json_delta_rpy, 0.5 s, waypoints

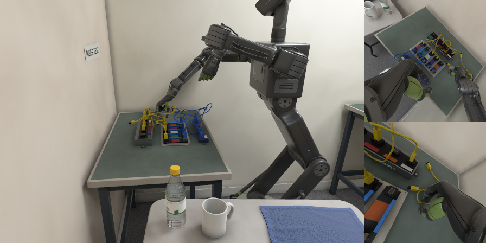R 588 -277 35, -7 8 -99, 100 -3 -7, 20, tips 15 29 125, 24 64 125, 6 64 125, -10 40 66, -21 39 60. L 370 -156 306, 34 -64 -69, -34 -76 55, 16, tips 15 -25 124, 15 -68 125, 6 -43 74, -10 -40 66, -22 -40 59. Base. Camera 521 1203 553, -3 -94 -35, -100 4 -1

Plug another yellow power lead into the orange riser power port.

{"right": {"position": {"x": 11.3, "y": 15.7, "z": 3.3}, "rotation": {"roll": -0.9, "pitch": -1.7, "yaw": -34.1}, "thumb": {"thumb_x": -0.1, "thumb_y": 0.2, "thumb_z": 0.0}, "index": {"index_x": 0.0, "index_y": 0.1, "index_z": 0.0}, "middle": {"middle_x": 0.3, "middle_y": 0.6, "middle_z": 0.1}, "ring": {"ring_x": 0.0, "ring_y": 0.0, "ring_z": -0.5}, "little": {"little_x": 0.4, "little_y": 0.1, "little_z": -0.6}}, "left": {"position": {"x": -0.1, "y": 0.0, "z": 0.5}, "grip": 0.17, "thumb": {"thumb_x": 0.0, "thumb_y": -0.4, "thumb_z": 0.1}, "index": {"index_x": -0.2, "index_y": -0.2, "index_z": 0.3}, "middle": {"middle_x": -0.1, "middle_y": 0.3, "middle_z": -0.6}, "little": {"little_x": 0.2, "little_y": 0.0, "little_z": 0.1}}}
